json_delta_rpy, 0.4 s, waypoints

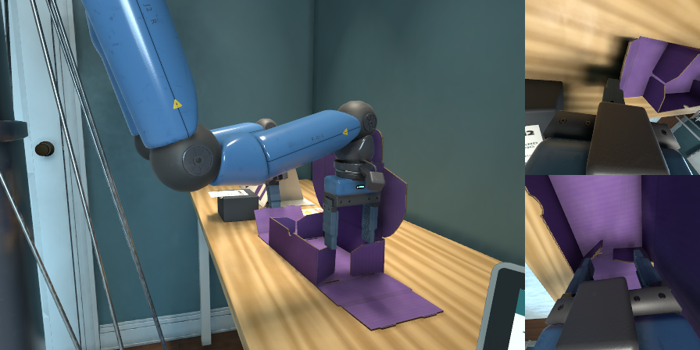R 497 -133 79, 1 3 -100, 100 1 1, 74. L 485 215 57, 1 -31 -95, 1 -95 31, 0. Base. Camera 111 -692 309, 34 93 -16, 94 -35 0

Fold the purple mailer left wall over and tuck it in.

{"right": {"position": {"x": 1.1, "y": 0.1, "z": -11.8}, "rotation": {"roll": 0.6, "pitch": 0.7, "yaw": 0.0}}, "left": {"position": {"x": 2.8, "y": -37.0, "z": -30.7}, "rotation": {"roll": 8.6, "pitch": 0.5, "yaw": 0.2}}, "base": {"forward": -0.2, "left": 0.4, "turn_left": 0.0}}
